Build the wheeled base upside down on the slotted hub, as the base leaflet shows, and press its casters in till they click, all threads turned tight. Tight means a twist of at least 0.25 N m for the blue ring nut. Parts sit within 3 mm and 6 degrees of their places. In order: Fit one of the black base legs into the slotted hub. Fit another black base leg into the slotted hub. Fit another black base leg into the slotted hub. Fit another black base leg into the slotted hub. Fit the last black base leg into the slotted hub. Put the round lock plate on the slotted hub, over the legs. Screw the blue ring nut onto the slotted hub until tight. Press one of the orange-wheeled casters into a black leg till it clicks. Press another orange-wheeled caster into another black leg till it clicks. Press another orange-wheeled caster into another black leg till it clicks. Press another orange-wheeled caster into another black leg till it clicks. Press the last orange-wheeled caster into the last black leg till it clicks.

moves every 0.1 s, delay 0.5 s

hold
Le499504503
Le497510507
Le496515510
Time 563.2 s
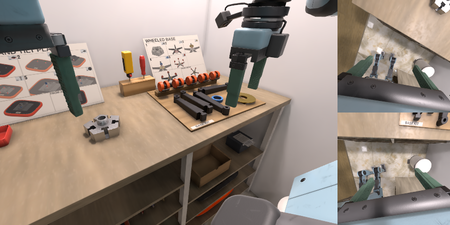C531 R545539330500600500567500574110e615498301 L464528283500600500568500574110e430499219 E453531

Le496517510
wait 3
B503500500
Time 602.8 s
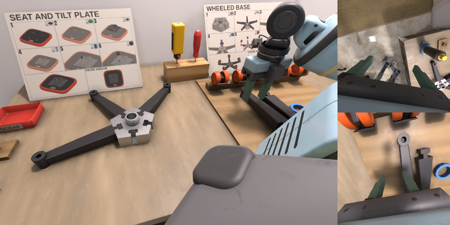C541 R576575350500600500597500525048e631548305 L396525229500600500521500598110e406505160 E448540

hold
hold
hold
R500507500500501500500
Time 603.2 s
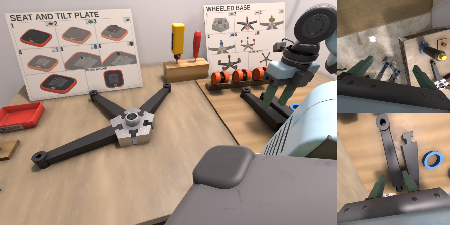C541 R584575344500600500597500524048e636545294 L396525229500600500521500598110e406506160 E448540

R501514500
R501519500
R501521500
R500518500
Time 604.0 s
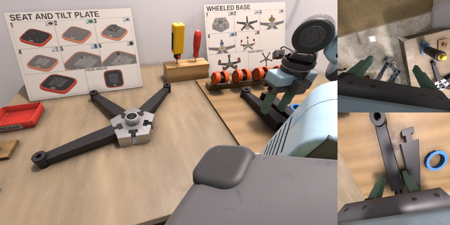C541 R584582344500600500597500523048e637546292 L396525229500600500521500598110e406505160 E448540

hold
R500500500500500500460
R500500500500500500460
R500500500500500500460
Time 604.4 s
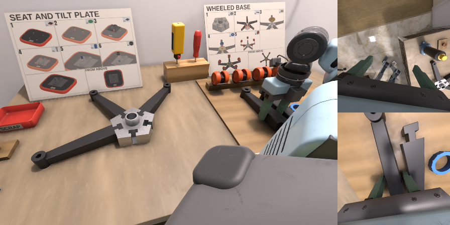C541 R584586344500600500597500523048e637547291 L396525229500600500521500598110e406505160 E448540

R500500500500500500490
R500494500500500500490
R499483500500499500490
R492476497500493500500
R480474493500483500500
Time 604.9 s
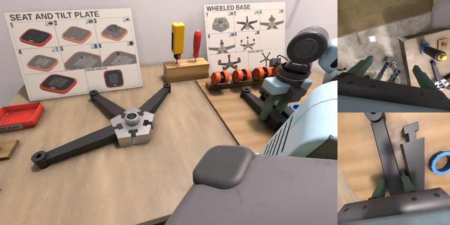C541 R584586344500600500597500523036e637547291 L396525229500600500521500598110e406505160 E448540

R470481490500474500500
R465489488500468500500
R463495487500466500500e487496528
R462497487500466500500e486495529
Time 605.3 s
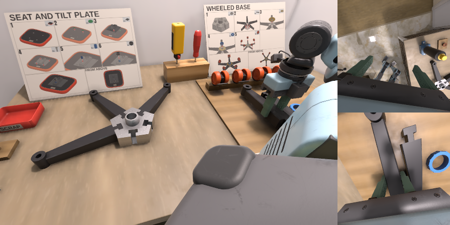C541 R583580343500600500596500527036e636546293 L396525229500600500521500598110e406505160 E448540

R462498487500466501500e482497531
R462498487500467501500e480498532
R462497487500467501500e476494533
R463498487500467500500
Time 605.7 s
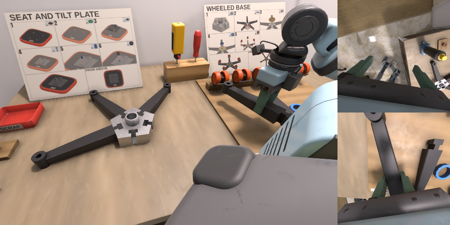C541 R569574338500600500576500565036e632545304 L396525229500600500521500598110e406505160 E448540

R462498487500466500500
R462497487500466501500
R462497487499467501500
R462497487499467500500
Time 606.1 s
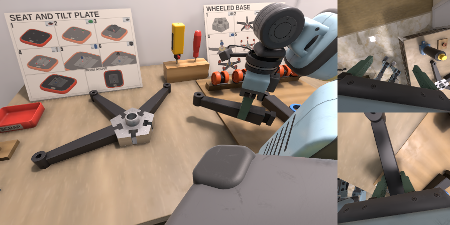C541 R552573333500600500535500594036e623544318 L396525229500600500521500598110e406505160 E448540

R462497487500466500500
R462497487500466501500
R462498487500467501500
R463498486500467501500
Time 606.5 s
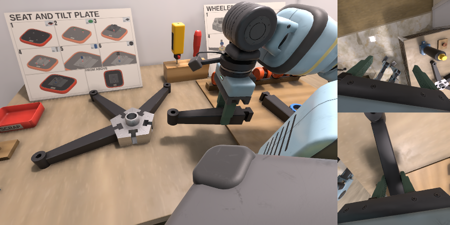C541 R536572327500600500485500599036e609541333 L396525229500600500521500598110e406505160 E448540

R462497486500467501500e458487514
R462497487499467501500
R462497487499466500500
R463497487500466500500
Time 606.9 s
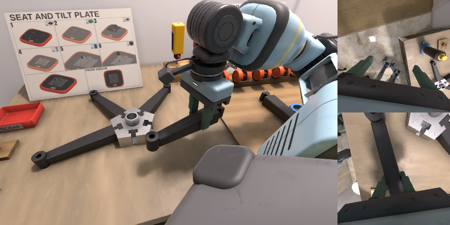C541 R520571322501600500439500579036e590538344 L396525229500600500521500598110e406505160 E448540

R463498487500467501500e458487502
R464499488500469501500
R470504490500474501500
R476513491499479501500
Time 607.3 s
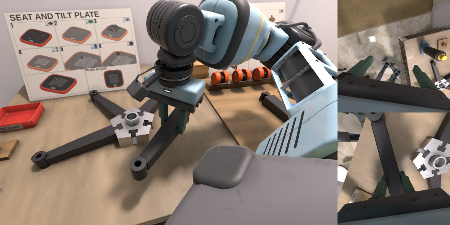C541 R504571316501600500408501540036e570532349 L396525229500600500521500598110e406505160 E448540

R484518494499485500500
R491516497500492500500
R497511499500497501500
R500505499500499501500e500506501
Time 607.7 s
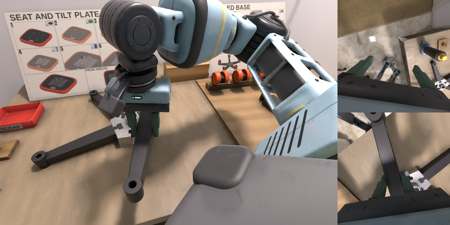C541 R489571311500600500400500495036e554528349 L396525229500600500521500598110e406505160 E448540

R500501500
hold
hold
hold
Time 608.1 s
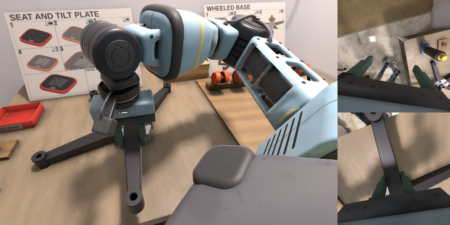C541 R484577309500600500402500481036e549531349 L396525229500600500521500598110e406505160 E448540

hold
R500500498
R500501497500501500500
R500503497
R500505499
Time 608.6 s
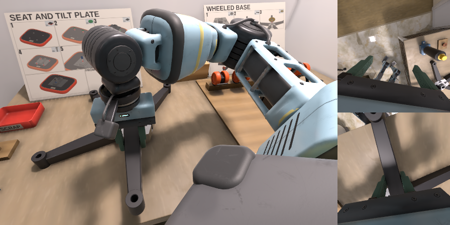C541 R484578309500600500402500480036e549532349 L396525229500600500521500598110e406505160 E448540

R501505500
R501505501
R500505501
R500505500
R500505500
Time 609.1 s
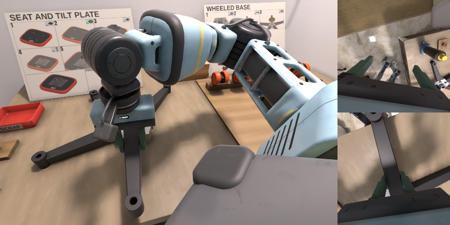C541 R484579308500600500402500481036e548532349 L396525229500600500521500598110e406505160 E448540

R500506500
R500506500
R500505500
R500505500
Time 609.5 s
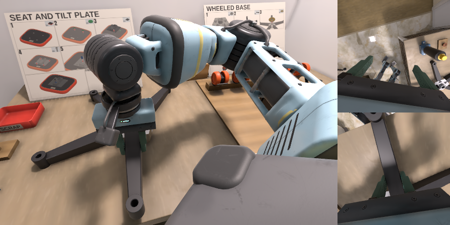C541 R484581308500600500402500481036e548533349 L396525229500600500521500598110e406505160 E448540

R500505500
R500505500e501497500
R500505500
R500505500
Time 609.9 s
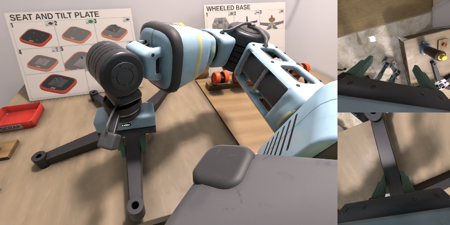C541 R484584308500600500402500481036e549534349 L396525229500600500521500598110e406505160 E448540

R500505500
R500503500
hold
hold
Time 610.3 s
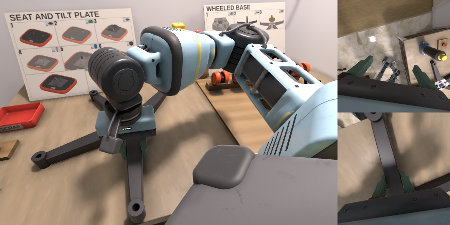C541 R484586308500600500402500481036e549534349 L396525229500600500521500598110e406505160 E448540

R500500500500500500512
hold
hold
hold
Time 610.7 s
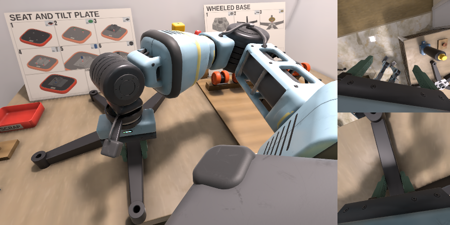C541 R484588308500600500402500481036e549534349 L396525229500600500521500598110e406505160 E448540

R500498500
R500487500
R503476501
R517469506
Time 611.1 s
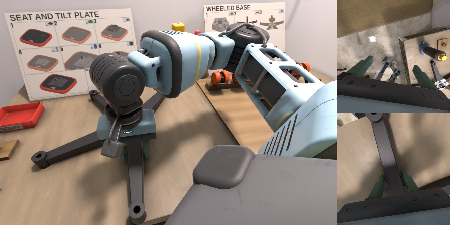C541 R484588308500600500402500481048e549534349 L396525229500600500521500598110e406505160 E448540

R533470513500499500500
R549480520
R559493524500498500500
R562499525
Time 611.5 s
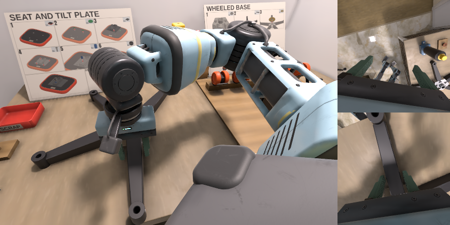C541 R485583309500600500402500481048e549531349 L396525229500600500521500598110e406505160 E448540

R564500526500499499500
R563501525500499499500
R564501525500498499500
R563501525e561527459 Le500500500
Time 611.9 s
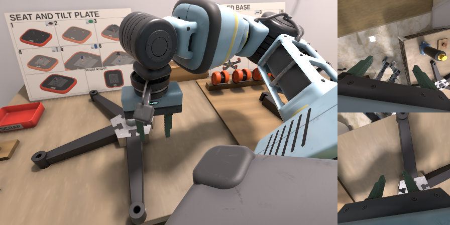C541 R503574316499600500402499479048e572530348 L396525229500600500521500598110e406505160 E448540

R562501525500498499500e552524456
R564501525e547519452
R563501525500499500500e543509449
R563501526500499500500e537495447 Le500500501
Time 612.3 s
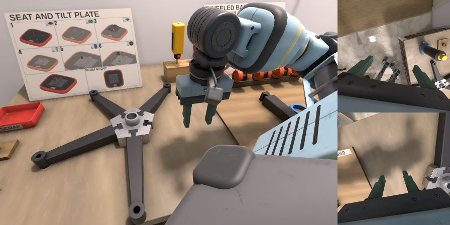C541 R530574327499600500403499477048e604541336 L396525229500600500521500598110e406505160 E448540

R562500526e529494453
R560499525501498499500e520494461
R556500523e515491467
R547501520e510493476
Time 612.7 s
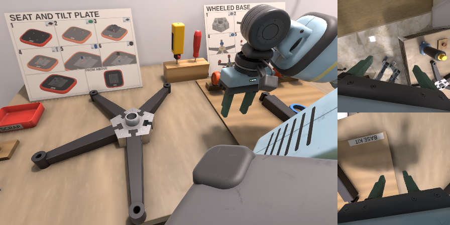C541 R557575337499600500403499476048e625549316 L396525229500600500521500598110e406506160 E448540

R538500517
R527500512500499500500
R518500508
R508500504
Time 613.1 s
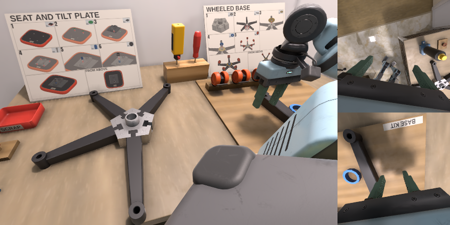C541 R583575347499600499404499473048e635546298 L396525229500600500521500598110e406506160 E448540

hold
hold
hold
R500501500
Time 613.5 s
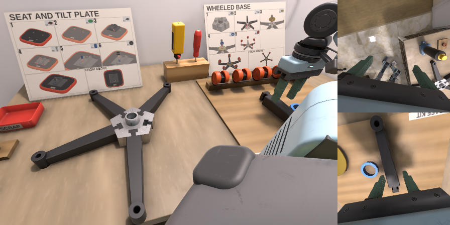C541 R595574352499600499404499472048e636545293 L396525229500600500521500598110e406505160 E448540

R500507501
R501513501500501500500
R501519501
R500522501
R500519500
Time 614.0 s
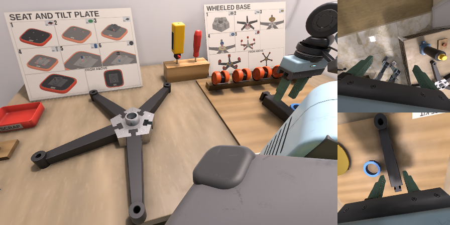C541 R596574353500600500404500473048e636545293 L396525229500600500521500598110e406505160 E448540

R500513500
R500506500
R500502500
hold
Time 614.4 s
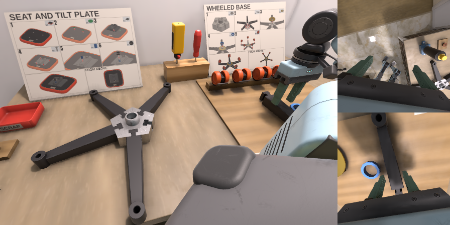C541 R596581353500600499404500473048e637547292 L396525229500600500521500598110e406505160 E448540

hold
R500500500500500500460
R500500500500500500460
R500500500500500500460
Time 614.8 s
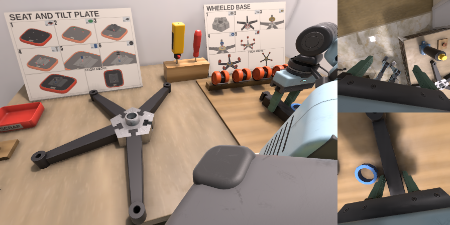C541 R596586353500600500404500473048e637548291 L396525229500600500521500598110e406505160 E448540

R500500500500500500490
R500498500500500500490
R500490500500500500490
R496481499500499500500
R480478495500493500500
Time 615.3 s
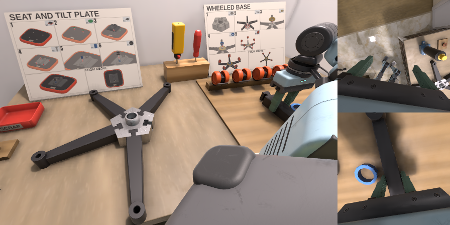C541 R596586353500600500404500473037e637548291 L396525229500600500521500598110e406505160 E448540

R463480491500486499500e493492521
R450486488500481499500e491493526
R443491486500479500500e486495533
R441494486499478501500e482498538
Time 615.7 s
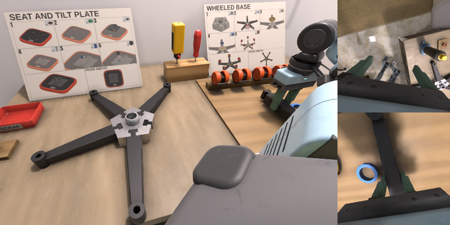C541 R595582353500600500404500473036e637547292 L396525229500600500521500598110e406505160 E448540

R440494486499478501500e477495542
R440495485500478500500
R440495485500478500500
R440494486499477501500
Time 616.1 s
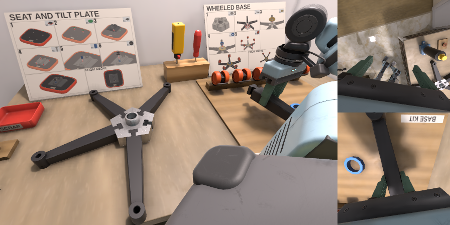C541 R576575348501600500414501449036e633544303 L396525229500600500521500598110e406505160 E448540

R440494486499477501500
R441494486500478500500
R441495486500478500500
R444496486500480500500
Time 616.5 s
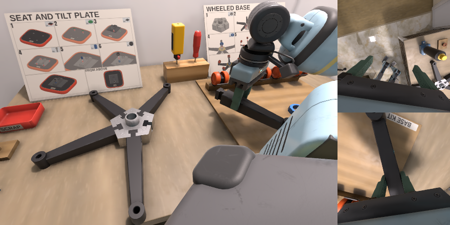C541 R550574342501600500435501424036e620543322 L396525229500600500521500598110e406506160 E448540

R449499487500482501500
R461507491500485501500e463492513 Le500500501
R473514494500489500500
R484515496500494500500
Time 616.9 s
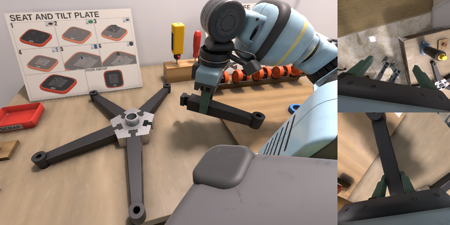C541 R525571336500600500464500407036e597539340 L396525229500600500521500598110e406506160 E448540

R492513498
R498508500500499501500
hold
R501500500500500500500
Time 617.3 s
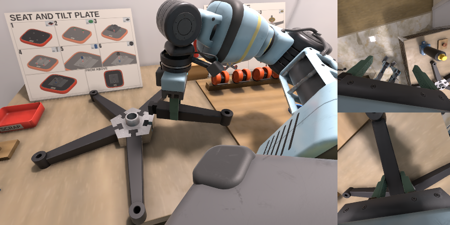C541 R507574332501600500486500401036e580536347 L396525229500600500521500598110e406505160 E448540

hold
R500499500
hold
hold
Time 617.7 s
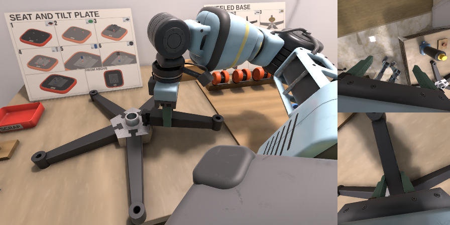C541 R505577331500600500488500401036e579537347 L396525229500600500521500598110e406505160 E448540

hold
R500501500
R500503499
R500504499
R500505500
R500505500
R500505500
R500505500
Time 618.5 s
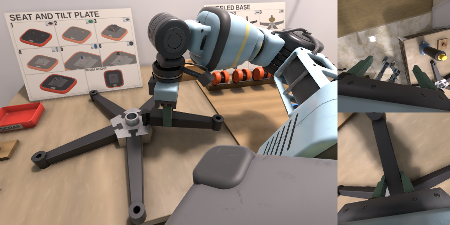C541 R505578331500600500488500401036e578537347 L396525229500600500521500598110e406505160 E448540

R500505500
R500505500
R500505500
R499505500
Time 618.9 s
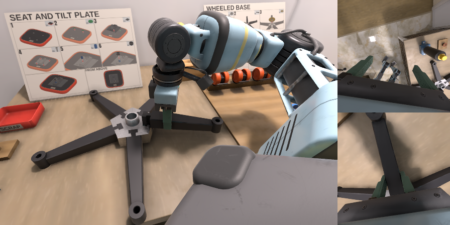C541 R505580331500600500488500401036e579538347 L396525229500600500521500598110e406505160 E448540

R499506500
R500506500
R500505500
R500505500e500498500
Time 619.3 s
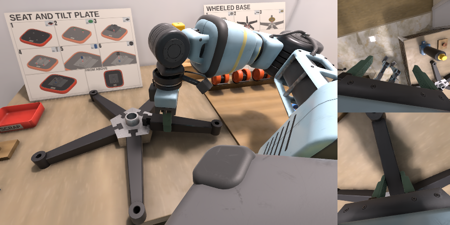C541 R505582331500600500488500401036e579538347 L396525229500600500521500598110e406505160 E448540

R500505500e501497500
R500505500e501498500
R500505500e500499500
R500504500
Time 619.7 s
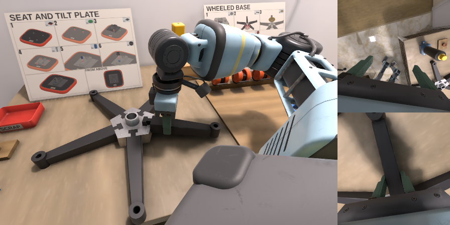C541 R505585331500600500488500401036e579539347 L396525229500600500521500598110e406505160 E448540

hold
hold
R500501500500500500522
hold
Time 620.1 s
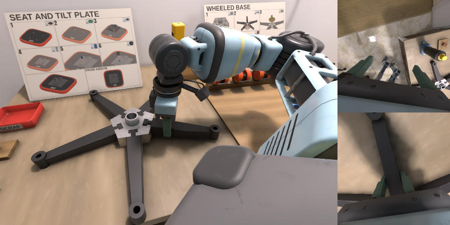C541 R505587331500600500488500401036e580538347 L396525229500600500521500598110e406505160 E448540

hold
hold
R500497500
R500487500
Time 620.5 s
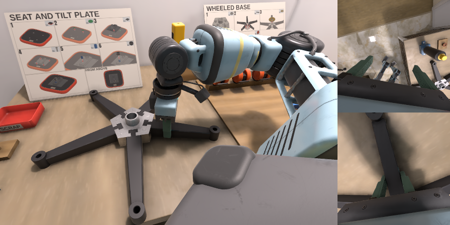C541 R505588331500600500488500401041e579538347 L396525229500600500521500598110e406505160 E448540

R503477502500501500500
R515470507500508500500
R530470513500517500500
R546481519500525500500
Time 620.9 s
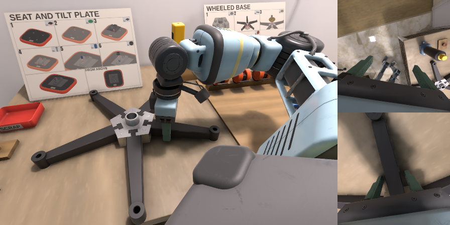C541 R505588331500600500488500401058e579538347 L396525229500600500521500598110e406505160 E448540

R556494523500531500500
R560501523500533499500
R560502521500533499500
R561502519500534499500e547519464
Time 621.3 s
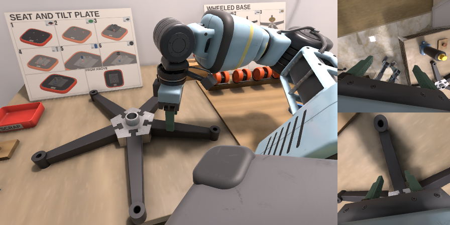C541 R511576334500600500476500403058e586536345 L396525229500600500521500598110e406505160 E448540

R562502518500534499500e543516461
R563503516500534499500e538511459
R562503514500534499500e535502457 Le500501500
R562502513501534499500e530496456
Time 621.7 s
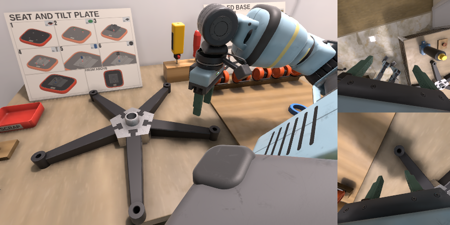C541 R536575343500600499434499425058e608543333 L396525229500600500521500598110e406505160 E448540

R562502511501534499500e525500459
R563502509500534500500e519502462
R562503508500533500500e518493461
R563502506500533499500e515490463
